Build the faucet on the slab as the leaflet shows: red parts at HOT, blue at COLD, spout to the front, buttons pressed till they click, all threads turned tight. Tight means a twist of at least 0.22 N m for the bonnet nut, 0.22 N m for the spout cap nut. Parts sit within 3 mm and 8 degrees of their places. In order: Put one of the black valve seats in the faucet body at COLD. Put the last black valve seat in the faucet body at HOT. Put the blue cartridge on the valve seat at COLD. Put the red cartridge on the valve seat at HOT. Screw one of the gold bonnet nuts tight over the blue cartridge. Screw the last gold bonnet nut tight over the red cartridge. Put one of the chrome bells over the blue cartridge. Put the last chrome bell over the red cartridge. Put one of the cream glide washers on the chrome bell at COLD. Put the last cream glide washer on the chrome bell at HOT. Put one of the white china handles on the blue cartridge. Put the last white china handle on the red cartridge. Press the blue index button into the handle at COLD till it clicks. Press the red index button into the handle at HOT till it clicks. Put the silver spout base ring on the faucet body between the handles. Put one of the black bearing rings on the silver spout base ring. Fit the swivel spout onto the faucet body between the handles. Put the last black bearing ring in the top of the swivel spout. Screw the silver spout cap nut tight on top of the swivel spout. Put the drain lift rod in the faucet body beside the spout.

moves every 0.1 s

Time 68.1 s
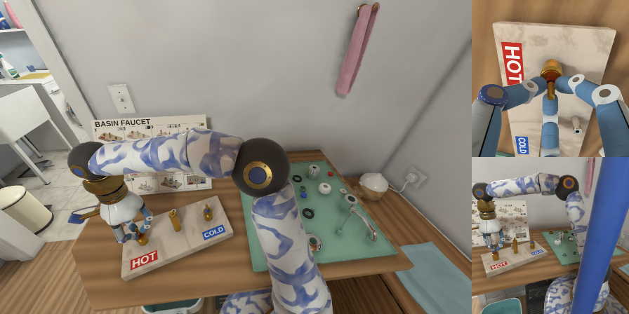C539 R431616315502600496505504600011t500487646i513507646m489506647e511545305

hold
hold
Rm500500499
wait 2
R501490500
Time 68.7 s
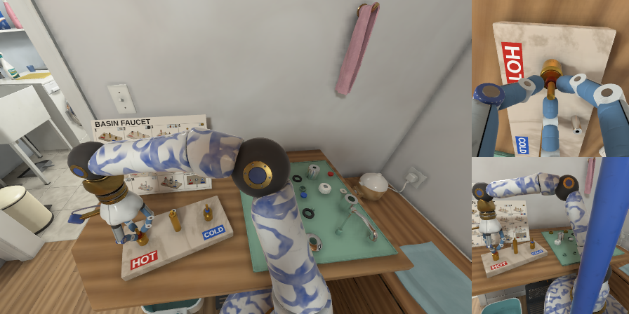C539 R431616315502600496505504600017t500483647i514508646m486508646e511545305

R502479501
R507471505e506497497
R514469513500499500500t500497500i503502500m497501500e511496498
R527475526t500491500i508504500m492504500e519493497
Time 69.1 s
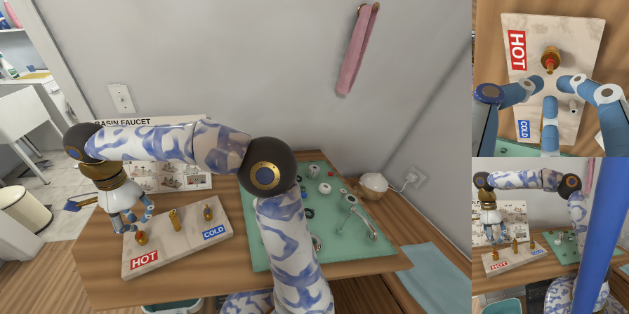C539 R434605317501600496505504600018t500483647i514508646m485508646e514544303

R539484536500498500500t500486500i512507500m488507500e527492497
R546494542t500488500i511506500m489507500e529493498
R547500544501498499500e528495499
R547504543501497499500e525498501
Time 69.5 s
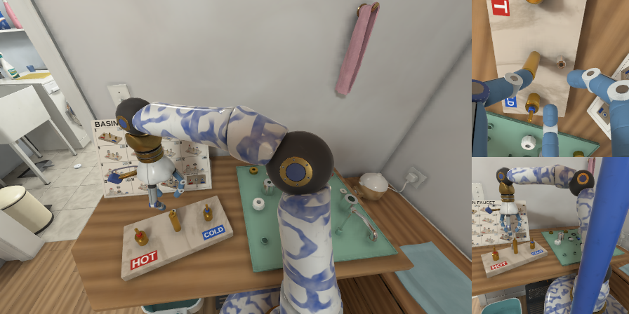C539 R452601335500600496502504600045t500469647i526515646m474515646e526541302

R547506544501497499500e524500503
R547507543501497500500e522502506
R547507543500497500500
R547507543500497500500
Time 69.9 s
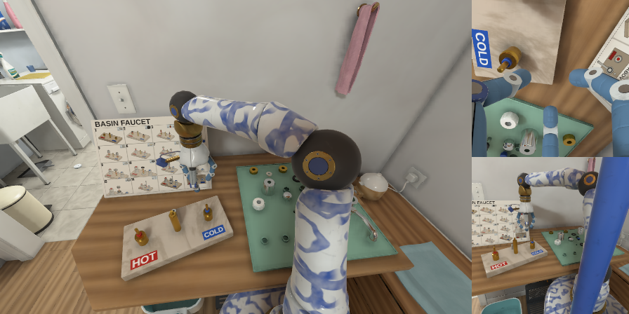C539 R472604354499600496497504600048t500468647i527516646m472516646e536541305

R547507544501498499500
R547507543501498499500
R547507543501497500500e519513518
R547508543501497500500e519516520
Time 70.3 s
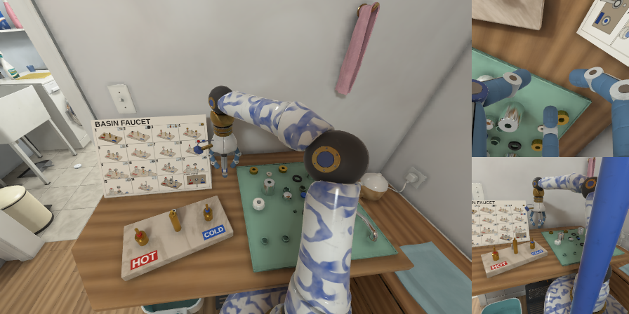C539 R492607373499600497493503600048t500468647i527516646m472516646e544546311

R546509543501498500500e516518520
R545512543501498499500e513520521
R544517541501498499500e512521522
R536524534e511520519
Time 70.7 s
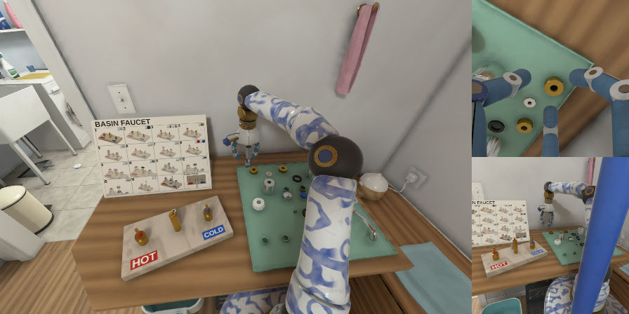C539 R512613392498600497490503599048t500468647i527516646m472516646e550555321

R526528525502499500500e510517514
R514525514
R505519505501499499500
R500509501
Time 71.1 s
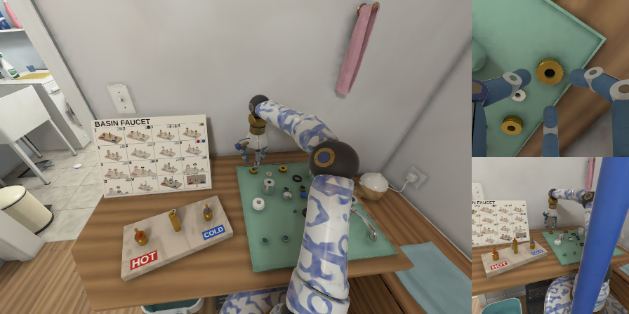C539 R519623399498600498488502599048t500468647i527516646m472516646e553560325

R499503500
hold
hold
R500506499
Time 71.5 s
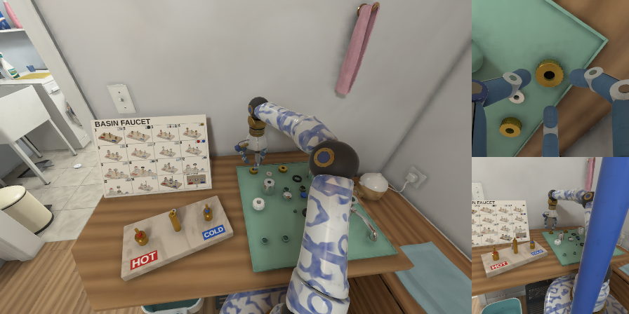C539 R519624399499600499488501599048t500468647i527516646m472516646e553560325

R500514499
R500518500
R500517500
R500513499
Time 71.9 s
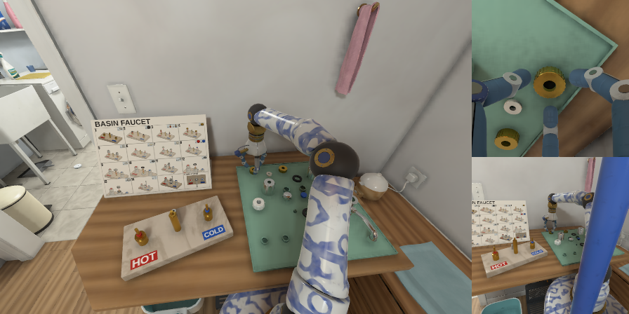C539 R519631399499600499488501599048t500468647i527516646m472516646e554561326

R500509499
R500504500
hold
Rt500503500i498499500m502499500
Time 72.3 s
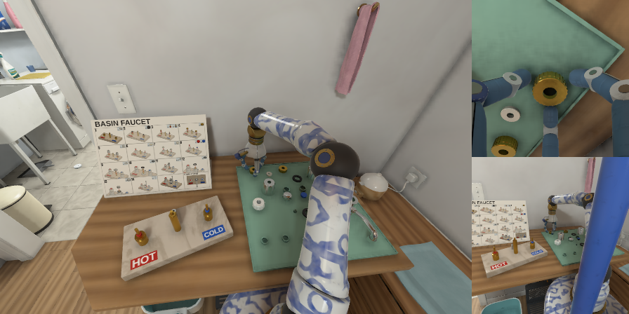C539 R519633398499600499488501599048t500468647i527516646m472516646e555561326

Rt500505500i496498500m503498500
Rt500505500m503498500
Rt500505500i496498500m503498500
Rt500505500i496498500m503498500
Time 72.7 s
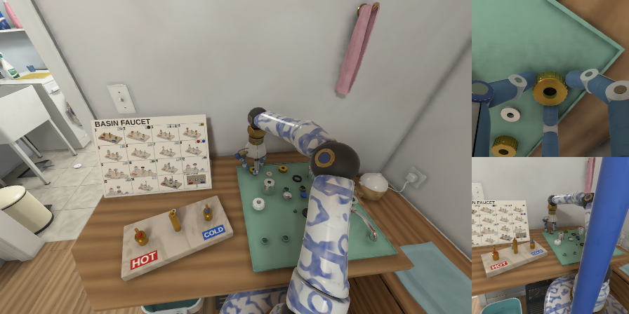C539 R519633398499600499488501599038t500474647i523513646m476514646e555561326

Rt500505500i496498500m503498500
Rt500500499i496498500m503498500
Rt500501499i500499500m499500500
Rt500507497i494496497m506496497
Rt500513496i487493494m513493494
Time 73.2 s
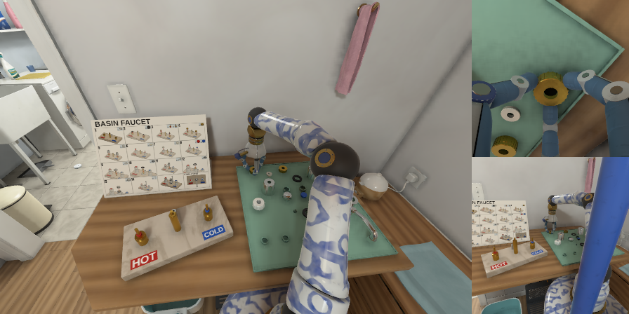C539 R519633398499600499488501599034t500476646i521512646m477513646e555561326

Rt500515494i482490491m518490492
hold
hold
R499493498500498500500
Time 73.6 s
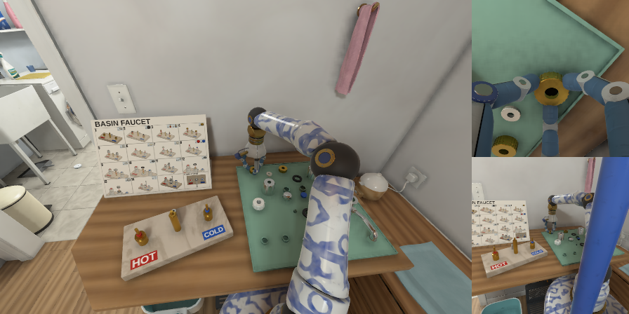C539 R519633398499600499488501599030t500479646i520512646m479512646e555561326

R496486494500493500500
R488480483500481500500e503490490
R480479472500469500500e505486485
R475479465500460500500e505485483
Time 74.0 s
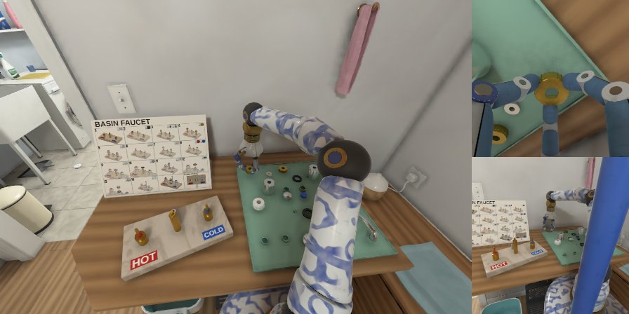C539 R513625390499600499455500589030t500479646i520512646m479512646e556557322

R474482463499455500500
R475484464499453500500
R476485466499453500500e505494490
R477486467499452500500e507498494
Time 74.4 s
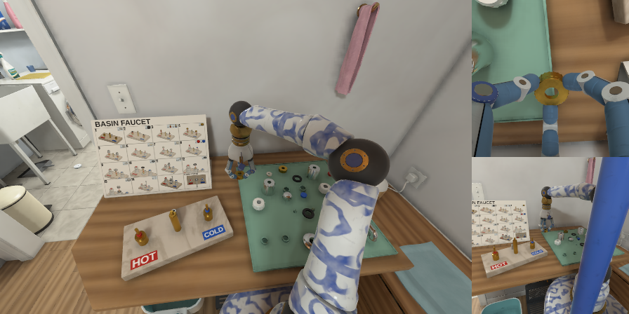C539 R502618374499600499408500539030t500479646i520512646m479512646e558552315

R478487468499452500500e506499496
R477487468499453500500e505501499
R477487467499453500500e504503502
R477487467499453501500e503504504
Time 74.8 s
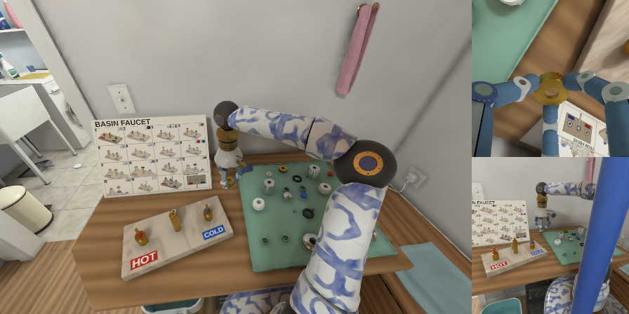C539 R493612360500600499405499469030t500479646i520512646m479512646e560552314

R476487466499453501500e500505506
R474486464499454500500e497506509
R473487463499455500500e493506511
R475489464500461500500e491505510
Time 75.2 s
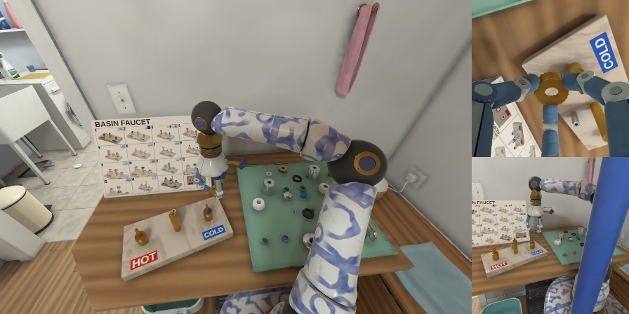C539 R482606344500600499446499416030t500479646i520512646m479512646e559554317

R478493468500469500500
R485499478499480500500
R492506489499490500500
Rt500512495m517492492
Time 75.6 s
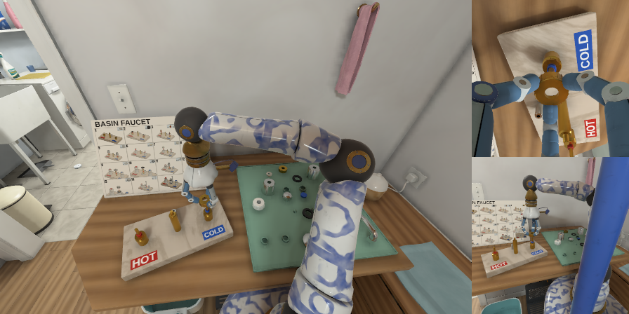C539 R477607336500600499469499405030t500479646i520512646m479512646e556555320

R499502499
hold
hold
R503503500
R504507501
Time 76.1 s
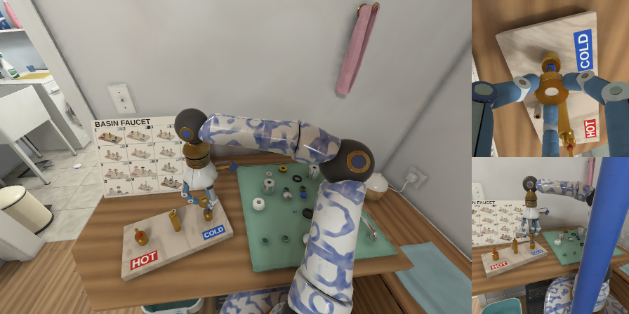C539 R477607336500600499469499405030t500479646i520512646m479512646e556556320

R503513501
R501518500
R500520500
R500519500
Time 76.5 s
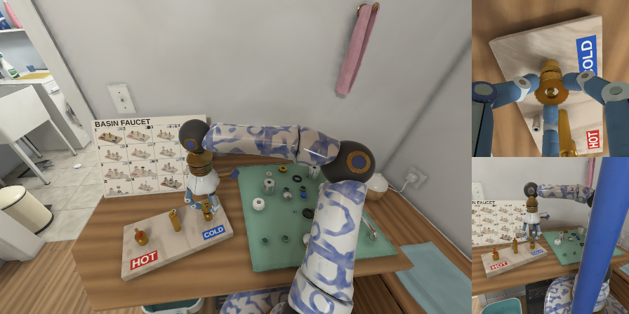C539 R478613336500600499469499405030t500479646i520512646m479512646e557557321

R500515500
R500510500
hold
hold
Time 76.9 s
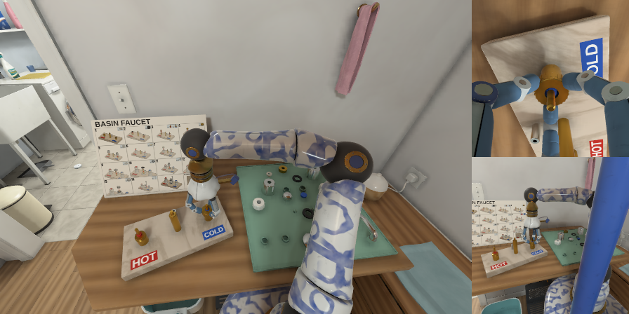C539 R478619336500600499469499405030t500479646i520511646m479512646e558558322

R501501500500516500500
R501501500500533500500
R501500500500545500500e496481480
R501500501500552500500
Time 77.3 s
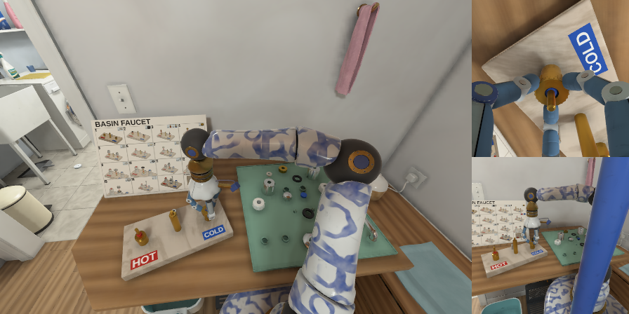C539 R478619336500600498433499425030t500479646i520511646m479513646e557553317

R501500501500556500500
R500500501500557500500
R500500501500556500500
R501500501500556500500i481492491m515490492e484481471
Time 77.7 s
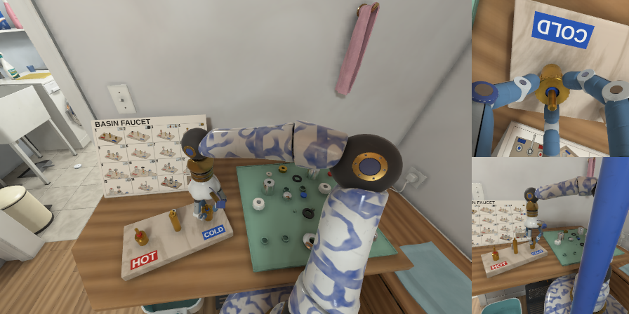C539 R478619336500600498400500499030t500479646i521511646m481513645e551543304

R501500501501556500500
R501500501501556500500
R501500502500556500500m513490493
R501500502500556500500e479489476
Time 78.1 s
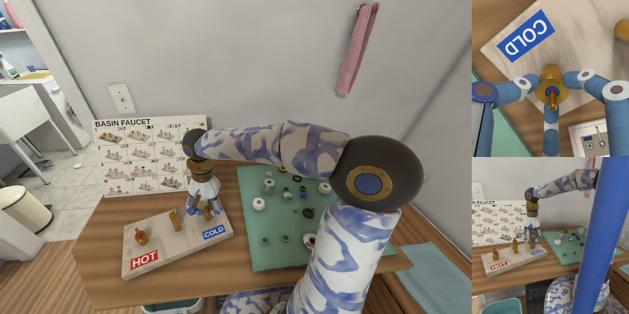C539 R478619336499600498431501573030t500479646i521511646m481512645e543536292

R501500502500556499500
R502500502500556499500
R502500502501556500500i480494491
R502500502501556500500
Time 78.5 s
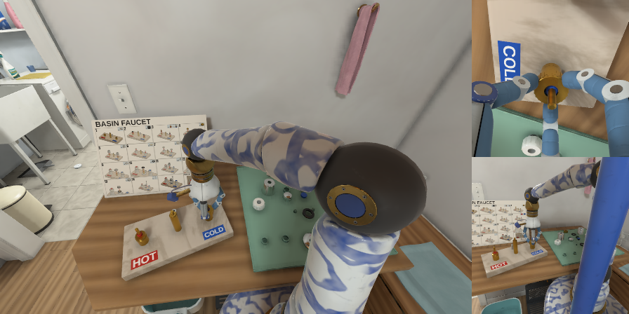C539 R478620336499600498497502600030t500478646i521510646m481511645e535533283

R502499502500555500500
R502499502500555499500
R503500502500556499500m513494494
R503499502500554500500
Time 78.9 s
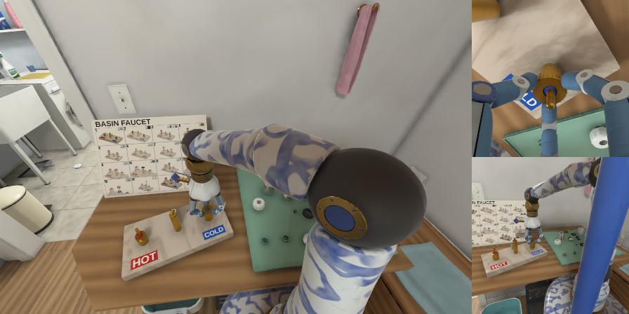C539 R477620336499600499579502562030t500476647i520510645m480510645e532533280

R503499501500544500500
R503500501500532499500i483495492m515495493
R503499501500518499500
hold
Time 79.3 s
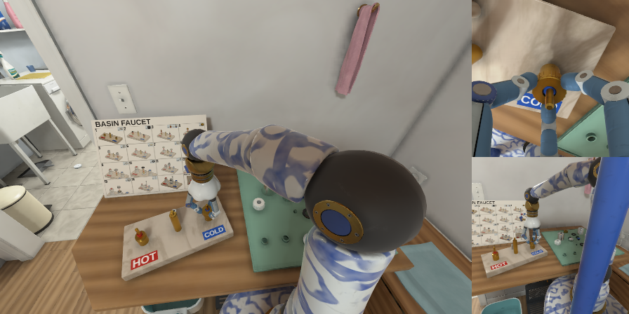C539 R478620336499600499598501517030t500476647i519510645m479510645e531532279

hold
Rt500511496i488496495m512496495
Rt500504499i496499499m504499499
Rt500499500i501500500m499500500
R502500501t500499500i501501500m499501500
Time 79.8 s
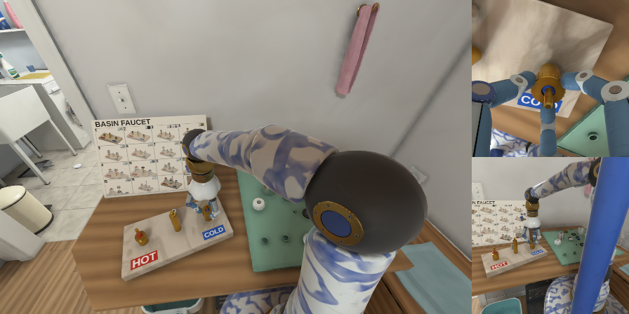C539 R478620336499600499599501516033t500473648i520510645m477509646e531532279

Rt500499499i502502500m499502500
Rt500500499i502502500m499502500
Rt500497499i504503500m496503500
Rt500497499i504503500m496504500
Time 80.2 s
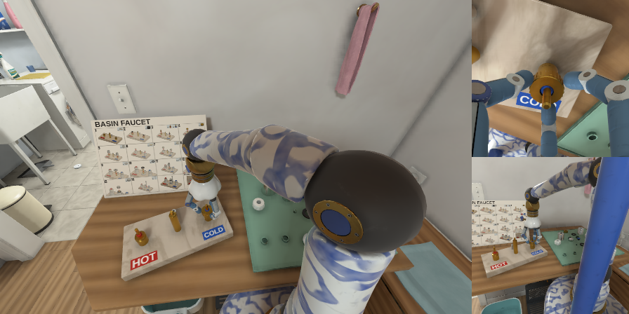C539 R478620336499600499599501517040t500470647i523512645m475512646e531533279

Ri504503501m498503500
Rt500499500
R500499500500497500500
R500500500500483500500m500501501
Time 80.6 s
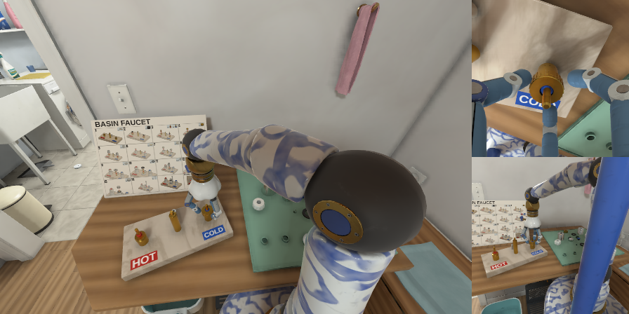C539 R478620336499600499598501521045t500469646i526514646m474514646e531533280

R500500500500467500500t500501500e504501503
R500500500500453500500
R500500500500446500500
R500500500500442500500e506501506
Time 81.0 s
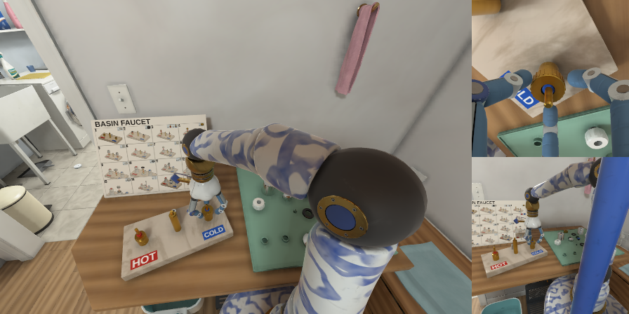C539 R478620336499600499560502580045t500470646i526515646m474515647e532533281

R500501500500441500500
R500501500500442500500e510502510
R500500500500442500500
R500500500500442500500e516505516
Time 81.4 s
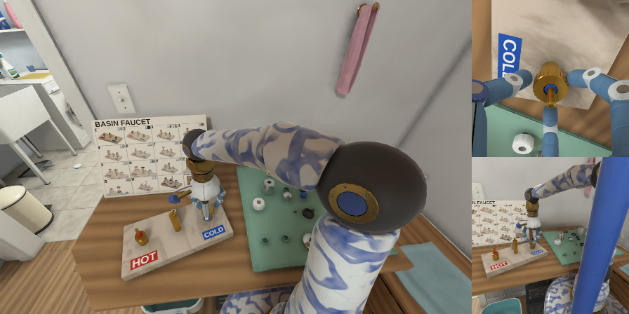C539 R478620336499600498477501597045t500470646i526515646m474515647e536534285

R499500500500441500500
R500501500500442500500e522510526
R500501500500442500500
R500500500500442500500
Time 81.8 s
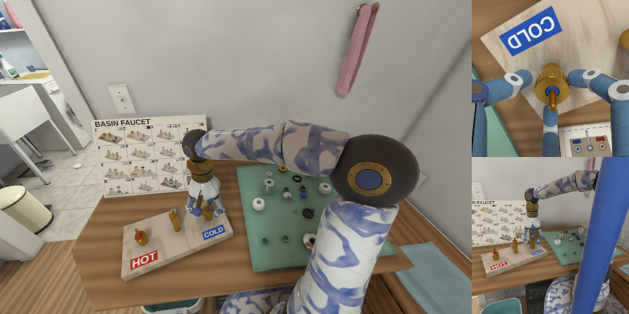C539 R478620336499600498410500544045t500470646i526515646m474515647e545538295

R499500499500442500500e521519532
R499501499500442500500
R499501500500442500500
R499500500500442500500
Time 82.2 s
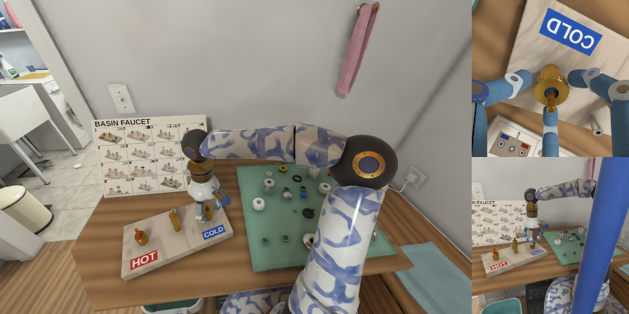C539 R477620336499600498409499459045t500470646i526515646m474515647e553546309

R500500500500443500500e512526531
R500501499500443500500
R499501499500442500500
R499500499500442500500
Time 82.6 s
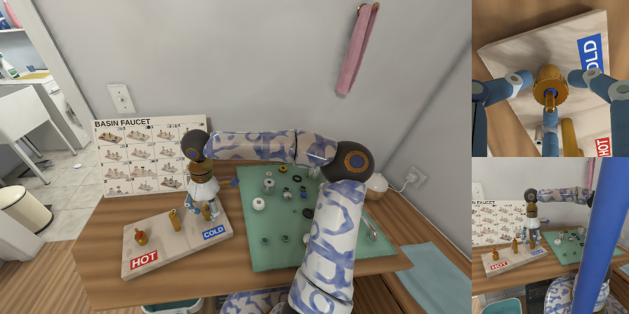C539 R477620336499600498472498404045t500470646i526515646m474515647e558558322

R499500500501444500500e503528525
R500501500501458500500
R500501500500474500500t500502500i498499500m503498499
R500500499500487500500t500505500i496498500m505497499
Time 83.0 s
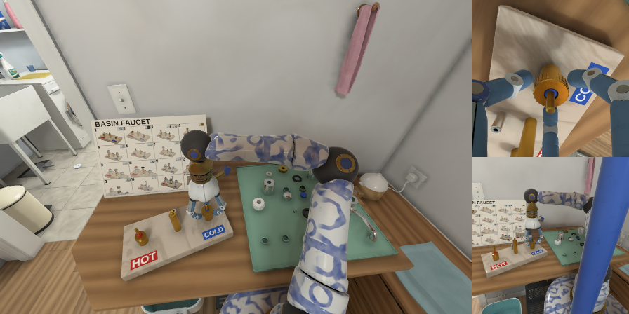C539 R477620336499600499527499404042t500471646i525514646m475515647e558567329

Rm505497500
Rt500504500i496498500
Rt500504500i496498500m504498500
Rt500505500i500501500m504497500
Rt500503499i496498498m505497498
Rt500508497i489494495m511494495
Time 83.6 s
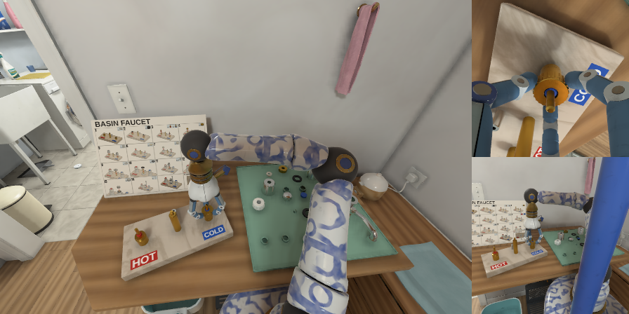C539 R477620336499600499528499404034t500476647i523513647m479512647e558567330

R500500500500502500500t500509495i486492494m513493493
R500500500500516500500t500509496i487493495m512493494
R500499500499533500500i488493495
R501499500499547500500i487494495
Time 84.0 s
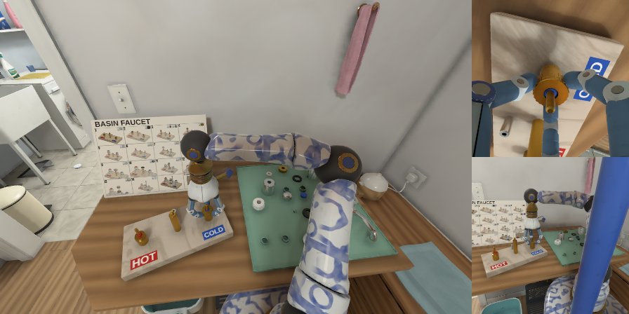C539 R477620336499600498504498400032t500477646i522512646m480512646e558564327

R501499500500554500500t500510496i485493494m513492494e497475478
R501499500500557499500t500511496i484492493m515491493
R501499500499558499500t500513495i482491492m517490492
R501499500500558500500
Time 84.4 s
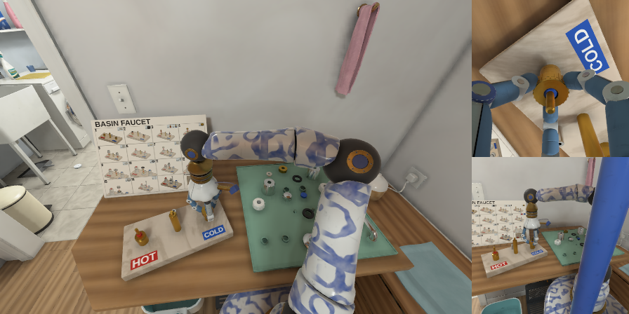C539 R477620336500600498429498430031t500477646i521511646m480512646e556552316

R501499500500559500500i483492492
R501499500500558500500e486478471
R500499500500558500500
R500499500500558500500
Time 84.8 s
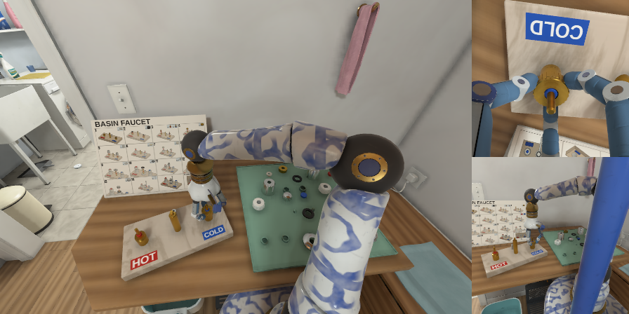C539 R477620336499600498400499499031t500477646i521512646m480512646e550542303

R500499500499557500500
R500499500499558500500e479486472
R500499500500558500500
R500498500500558500500
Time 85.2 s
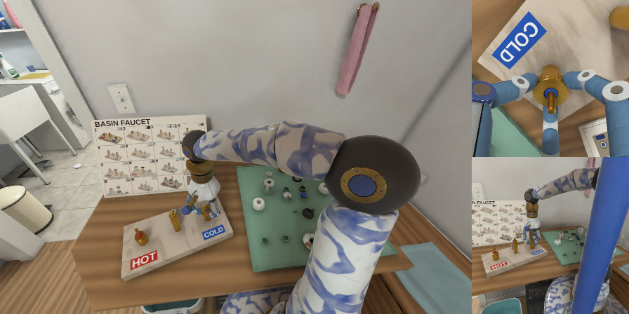C539 R477621336499600498444501583031t500477646i521511646m480512646e541535290

R500498500500557500500
R500498500500557500500
R500498500500558500500
R500498501500558500500i482493491
